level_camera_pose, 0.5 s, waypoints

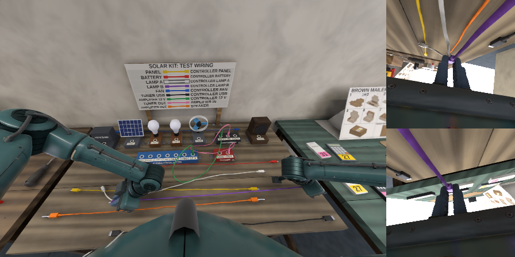R 474 502 231, 76 65 6, -7 0 100, 10. L -278 503 173, -75 65 -9, 12 0 -99, 10. Base. Camera 569, 0 66 75, 100 0 0
R619626308576565506493500600010 L431626293425565491512500401010 B500500500

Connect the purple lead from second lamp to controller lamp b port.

R603612312566575505502492600000 L433613295435575492515502401000
